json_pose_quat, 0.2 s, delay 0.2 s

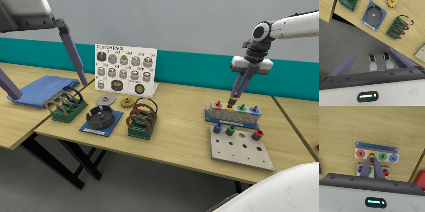R 431 -563 161, 0 0 -100, -62 -78 0, 14. L 493 87 350, 0 0 -100, 0 -100 0, 128. Base. Camera 146 -36 516, 68 -32 -66, -43 -91 0
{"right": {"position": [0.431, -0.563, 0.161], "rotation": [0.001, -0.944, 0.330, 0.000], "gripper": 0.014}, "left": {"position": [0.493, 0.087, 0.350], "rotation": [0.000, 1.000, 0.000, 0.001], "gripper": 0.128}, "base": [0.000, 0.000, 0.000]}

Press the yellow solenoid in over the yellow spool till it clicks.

{"right": {"position": [0.431, -0.562, 0.140], "rotation": [0.001, -0.944, 0.329, -0.002], "gripper": 0.000}}
